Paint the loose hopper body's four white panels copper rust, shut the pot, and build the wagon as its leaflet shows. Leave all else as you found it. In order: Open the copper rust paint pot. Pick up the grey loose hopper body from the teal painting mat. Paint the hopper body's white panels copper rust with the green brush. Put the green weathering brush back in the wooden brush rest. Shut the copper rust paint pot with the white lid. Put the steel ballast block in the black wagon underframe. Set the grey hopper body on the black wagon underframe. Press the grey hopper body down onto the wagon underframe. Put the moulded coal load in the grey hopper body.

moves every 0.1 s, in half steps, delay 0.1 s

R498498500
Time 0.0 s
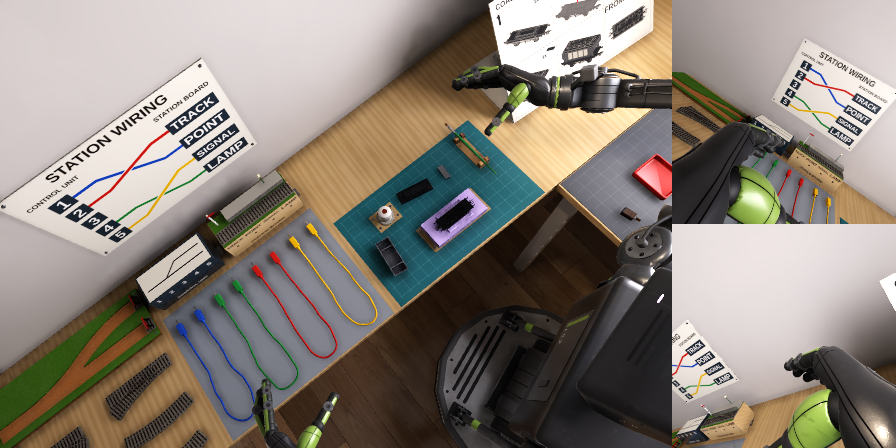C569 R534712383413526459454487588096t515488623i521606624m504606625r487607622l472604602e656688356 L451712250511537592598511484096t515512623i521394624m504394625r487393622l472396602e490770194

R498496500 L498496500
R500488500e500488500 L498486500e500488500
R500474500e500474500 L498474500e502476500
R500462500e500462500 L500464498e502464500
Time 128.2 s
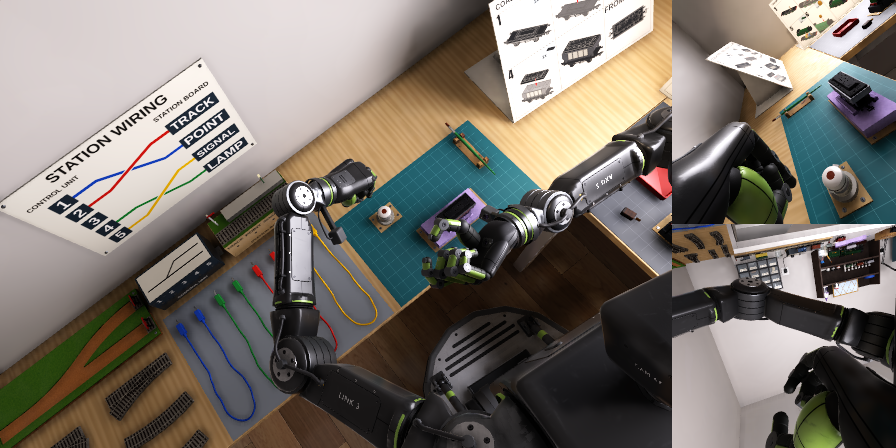C569 R506675302418444508473527408012t517528606i517566608m506543574r490540566l479539559e617708357 L478744354518597514422523441000t521456580i518454624m506457574r490460566l478461560e454703262

hold
R502494502494502499500
R500488516480504498500
R501484528468508495500
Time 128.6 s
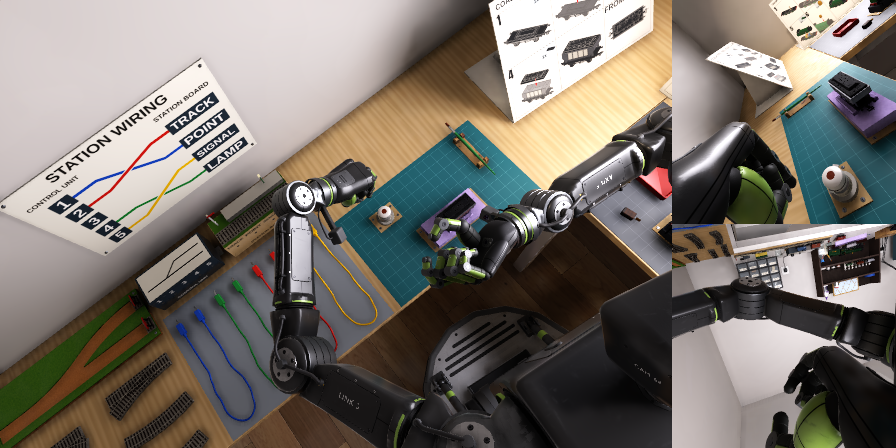C569 R506674302418444509472525407012t517528606i517566608m506543574r490540566l479539559e617707357 L478744354518597514422523441000t521456580i518454624m506457574r490460566l478461560e454703262

R503486534464508495500
R503488534464508497500
R503492536464508497500
R505492537464508497500
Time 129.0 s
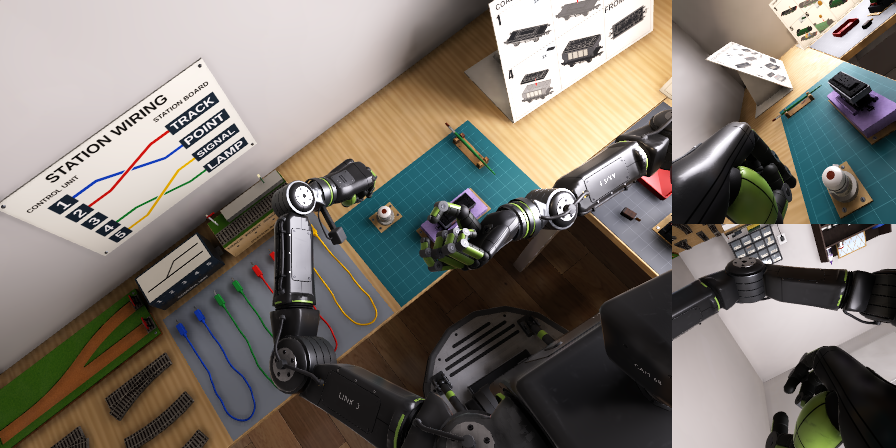C569 R506672310417452527468503405012t517528606i517566608m506543574r490540566l479539559e618709356 L478744354518597514422523441000t521456580i518454624m506457574r490460566l478461560e454703262

R505494537462508496500
R505496537462508496500
R507498537464508497500
R507502537464508497500
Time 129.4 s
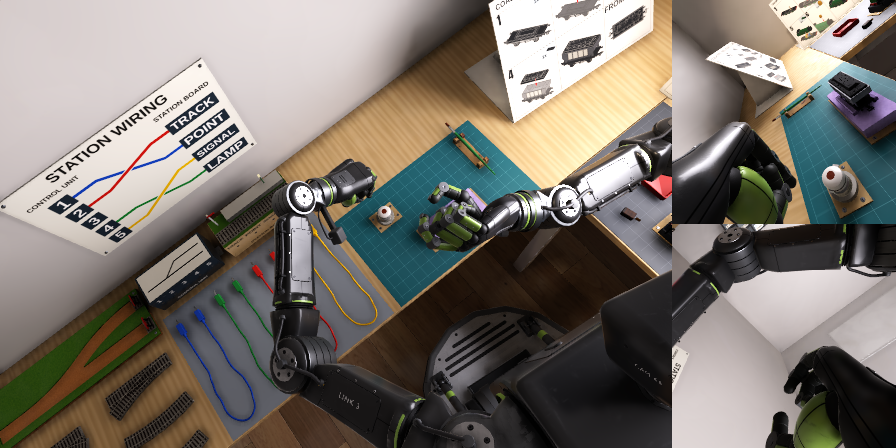C569 R506672319417465544462478410012t517528606i517566608m506543574r490540566l479539559e620712354 L478744354518597514422523441000t521456580i518454624m506457574r490460566l478461560e454703262

R509502537464510497500
R509504537464510497500
R509508535464508499500
R511510535464508499500e509512489
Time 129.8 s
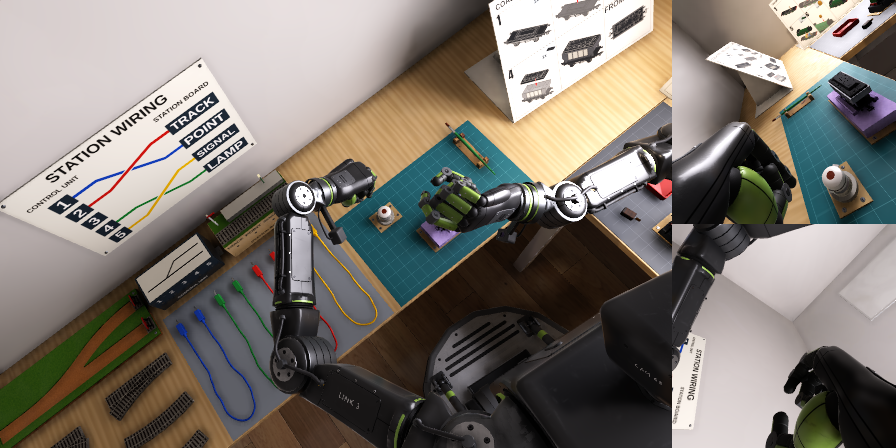C569 R508673328420481556456456422012t517528606i517566608m506543574r490540566l479539559e622713353 L478744354518597514422523441000t521456580i518454624m506457574r490460566l478461560e454703262

R511512535464510499500e509508493
R513514535464510499500
R513514535462510498500
R515516534464510499500
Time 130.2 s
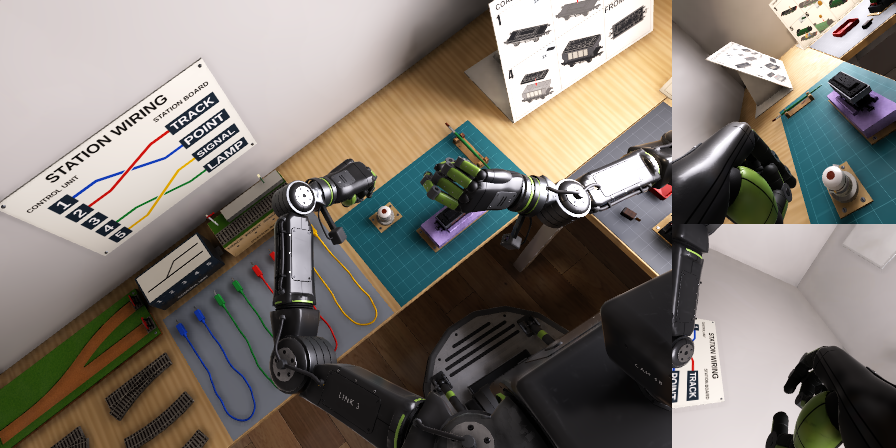C569 R510677336423499564450438440012t517528606i517566608m506543574r490540566l479539559e625716350 L478744354518597514422523441000t521456580i518454624m506457574r490460566l478461560e454703262

R515520532464510499500
R515522532464510499500
R517522530464510499500
R517524530464512499500
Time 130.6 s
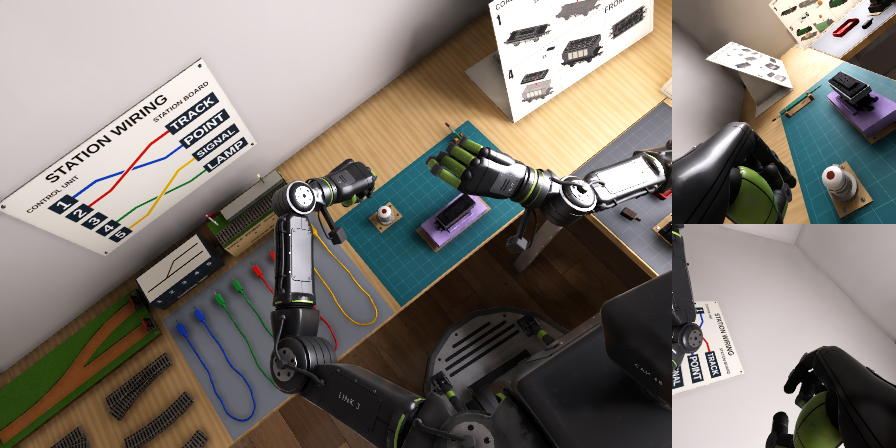C569 R513682344428518567446425463012t517528606i517566608m506543574r490540566l479539559e627718348 L478744354518597514422523441000t521456580i518454624m506457574r490460566l478461560e454703262

R519526528464512499500e509506493
R520528526464512501500e511504493
R520528524466512501500e511506491
R520528522466512499500e509510489
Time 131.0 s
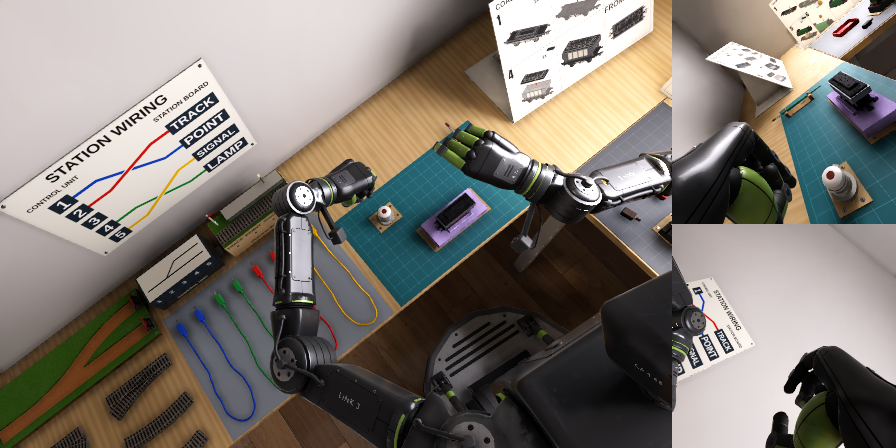C569 R517689351434537565443418489012t517528606i517566608m506543574r490540566l479539559e629720346 L478744354519597514422523441000t521456580i518454624m506457574r490460566l478461560e454703262

R522530520466512499500e509510489
R524532518464514499500e509510489
R526534519464514499500e509508489
R527534517466514501500e511508489
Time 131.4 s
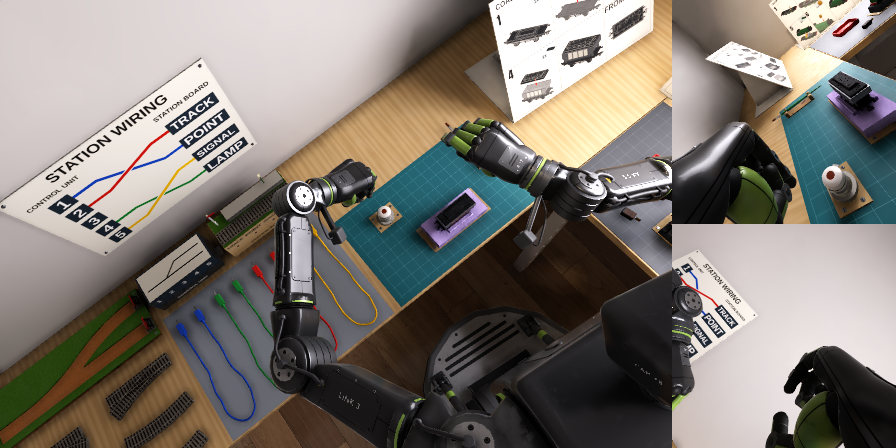C569 R521697355440555559443420516012t517528606i517566608m506543574r490540566l479539559e631722343 L478744354518597514422523441000t521456580i518454624m506457574r490460566l478461560e454703262

R527536515466514499500e511508489
R529534513466516499500e509506489
R531534509466516499500
R531536507466518499500
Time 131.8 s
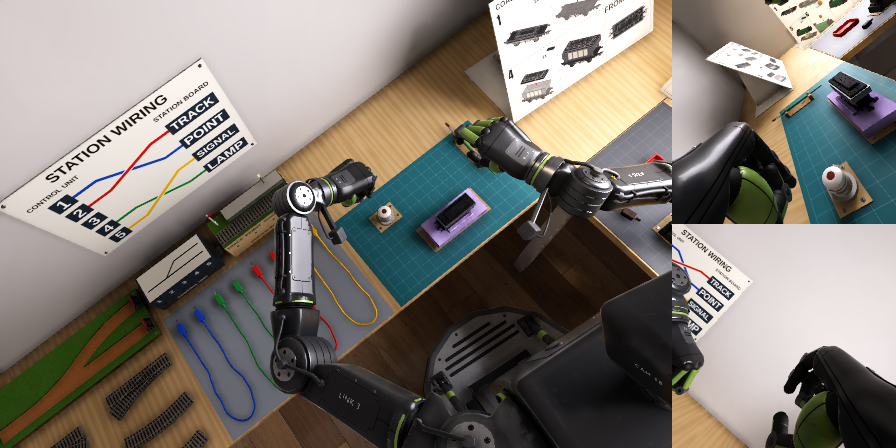C569 R527706359446569548445428542012t517528606i517566608m506543574r490540566l479539559e634723341 L478744354518597514422523441000t521456580i518454624m506457574r490460566l478461560e454703262

R534536505466518497500
R534536503468516497500
R536536503468516497500
R530528503472516499500
